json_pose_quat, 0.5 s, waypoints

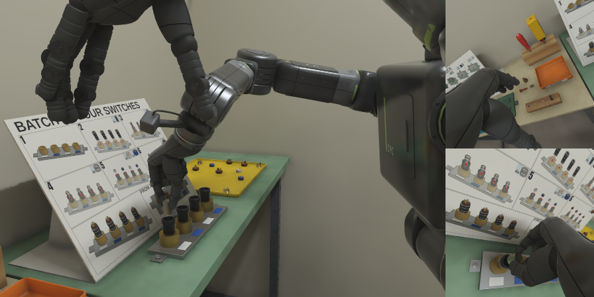R 518 51 97, 0 0 -100, 80 -61 0, 4, tips 15 33 123, 16 61 125, 7 44 63, -10 42 56, -22 42 51. L 439 371 311, 0 0 -100, -100 0 0, 96, tips 15 12 123, 21 -106 124, 4 -106 125, -13 -107 122, -28 -104 102. Base. Camera 325 672 343, 13 -97 -22, -99 -13 -2
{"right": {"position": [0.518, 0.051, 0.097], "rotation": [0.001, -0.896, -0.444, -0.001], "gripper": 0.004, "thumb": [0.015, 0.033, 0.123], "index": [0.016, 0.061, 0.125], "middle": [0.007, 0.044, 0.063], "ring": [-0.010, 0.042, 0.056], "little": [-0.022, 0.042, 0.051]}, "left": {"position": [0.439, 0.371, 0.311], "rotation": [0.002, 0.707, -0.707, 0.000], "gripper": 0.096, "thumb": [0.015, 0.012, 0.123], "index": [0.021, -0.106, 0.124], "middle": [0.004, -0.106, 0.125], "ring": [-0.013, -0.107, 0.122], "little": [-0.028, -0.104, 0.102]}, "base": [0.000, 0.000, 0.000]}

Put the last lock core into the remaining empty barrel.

{"right": {"position": [0.518, 0.051, 0.091], "gripper": 0.000, "thumb": [0.017, 0.045, 0.120], "index": [0.018, 0.049, 0.121], "ring": [-0.010, 0.041, 0.057], "little": [-0.021, 0.041, 0.051]}, "left": {"position": [0.439, 0.370, 0.311], "rotation": [0.002, 0.707, -0.707, -0.001]}}
